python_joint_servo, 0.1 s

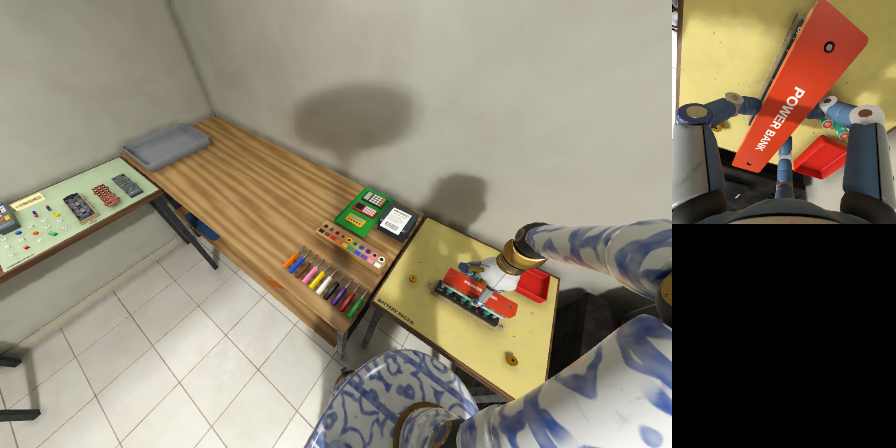R joints 11 22 16 117 -9 42 12, 459 20 879, 0 0 -100, 100 -2 0, 47, tips 0 -35 137, 24 16 136, -25 16 137. Torso joints 485. Base. Camera 2 196 1504, 51 38 -77, 59 -81 0
arm.servo_j([0.187, 0.379, 0.279, 2.039, -0.154, 0.739, 0.208])
arm.gripper.move(0.047)
arm.move_thumb(0.000, -0.035, 0.137)
arm.move_index(0.024, 0.016, 0.136)
arm.move_middle(-0.025, 0.016, 0.137)
torso.move(0.485)
base.move(0.000, 0.000, 0.000)

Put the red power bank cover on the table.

arm.servo_j([0.194, 0.333, 0.291, 2.011, -0.132, 0.813, 0.185])
arm.gripper.move(0.032)
arm.move_thumb(0.000, -0.027, 0.135)
arm.move_index(0.022, 0.010, 0.134)
arm.move_middle(-0.022, 0.008, 0.134)
